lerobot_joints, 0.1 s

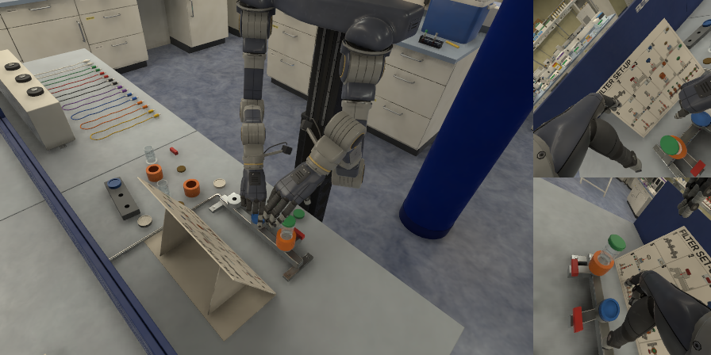R joints -42 19 -5 86 3 -68 -2, 393 148 124, 0 0 -100, 64 76 0, 72, tips 15 -12 123, 16 106 124, 6 44 74, -10 40 66, -22 39 59. L joints 42 29 -17 115 33 -108 -21, 443 300 292, 0 0 -100, -96 28 0, 96, tips 15 12 123, 21 -106 124, 4 -106 125, -13 -107 122, -28 -104 102. Torso joints 766. Base. Camera 874 627 895, -53 -50 -68, -71 70 4
{"right_j1.pos": -42.2, "right_j2.pos": 18.6, "right_j3.pos": -5.4, "right_j4.pos": 86.4, "right_j5.pos": 3.0, "right_j6.pos": -68.0, "right_j7.pos": -2.2, "right_grip.pos": 75, "right_thumb_x.pos": 15.5, "right_thumb_y.pos": -12.3, "right_thumb_z.pos": 122.6, "right_index_x.pos": 15.6, "right_index_y.pos": 105.8, "right_index_z.pos": 123.7, "right_middle_x.pos": 6.2, "right_middle_y.pos": 43.7, "right_middle_z.pos": 74.2, "right_ring_x.pos": -9.9, "right_ring_y.pos": 40.5, "right_ring_z.pos": 66.4, "right_little_x.pos": -21.5, "right_little_y.pos": 39.1, "right_little_z.pos": 59.3, "left_j1.pos": 42.3, "left_j2.pos": 28.7, "left_j3.pos": -17.3, "left_j4.pos": 114.7, "left_j5.pos": 33.2, "left_j6.pos": -108.1, "left_j7.pos": -20.5, "left_grip.pos": 100, "left_thumb_x.pos": 15.1, "left_thumb_y.pos": 12.0, "left_thumb_z.pos": 123.1, "left_index_x.pos": 21.1, "left_index_y.pos": -105.7, "left_index_z.pos": 124.2, "left_middle_x.pos": 4.0, "left_middle_y.pos": -106.2, "left_middle_z.pos": 125.3, "left_ring_x.pos": -12.5, "left_ring_y.pos": -106.9, "left_ring_z.pos": 121.6, "left_little_x.pos": -28.1, "left_little_y.pos": -104.4, "left_little_z.pos": 102.2, "t1.pos": 765.5, "forward.pos": 0.0, "left.pos": 0.0, "turn_left.pos": 0.0}

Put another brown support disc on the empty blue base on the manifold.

{"right_j1.pos": -41.8, "right_j2.pos": 18.0, "right_j3.pos": -5.2, "right_j4.pos": 87.3, "right_j5.pos": 3.1, "right_j6.pos": -68.3, "right_j7.pos": -2.6, "right_grip.pos": 74, "right_thumb_x.pos": 15.5, "right_thumb_y.pos": -10.4, "right_thumb_z.pos": 123.1, "right_index_x.pos": 15.6, "right_index_y.pos": 104.9, "right_index_z.pos": 123.7, "right_middle_x.pos": 5.9, "right_middle_y.pos": 42.9, "right_middle_z.pos": 74.6, "right_ring_x.pos": -9.9, "right_ring_y.pos": 40.6, "right_ring_z.pos": 66.5, "right_little_x.pos": -21.3, "right_little_y.pos": 39.1, "right_little_z.pos": 59.3, "left_j1.pos": 42.3, "left_j2.pos": 28.7, "left_j3.pos": -17.3, "left_j4.pos": 114.8, "left_j5.pos": 33.2, "left_j6.pos": -108.1, "left_j7.pos": -20.5, "left_grip.pos": 100, "left_thumb_x.pos": 15.0, "left_thumb_y.pos": 12.0, "left_thumb_z.pos": 123.1, "left_index_x.pos": 21.1, "left_index_y.pos": -105.7, "left_index_z.pos": 124.2, "left_middle_x.pos": 4.0, "left_middle_y.pos": -106.2, "left_middle_z.pos": 125.3, "left_ring_x.pos": -12.5, "left_ring_y.pos": -106.9, "left_ring_z.pos": 121.5, "left_little_x.pos": -28.1, "left_little_y.pos": -104.4, "left_little_z.pos": 102.2, "t1.pos": 765.5, "forward.pos": 0.0, "left.pos": 0.1, "turn_left.pos": 0.0}
